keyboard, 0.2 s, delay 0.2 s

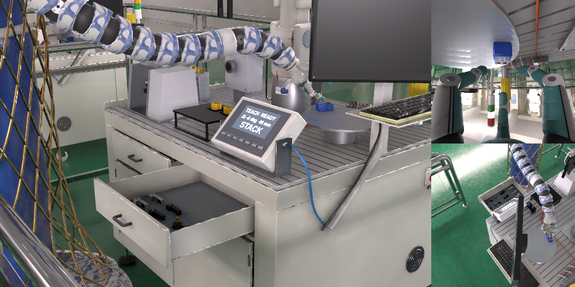R 388 457 1981, 73 67 17, 14 -38 91, 62, tips 0 -39 147, 34 20 147, -34 20 147. Camera 804, 0 32 95, 100 1 0

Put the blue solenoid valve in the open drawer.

> d4 f8
